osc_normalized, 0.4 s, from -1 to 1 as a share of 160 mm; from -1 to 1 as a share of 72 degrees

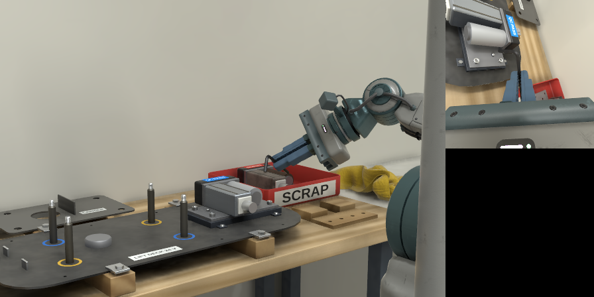R 606 -140 913, 57 63 -52, 73 -9 68, 4. Camera -496 608 1192, 85 -49 -19, -49 -87 0

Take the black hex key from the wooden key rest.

[0.000, 0.134, 0.006, -0.060, -0.200, 0.362, 0.99]
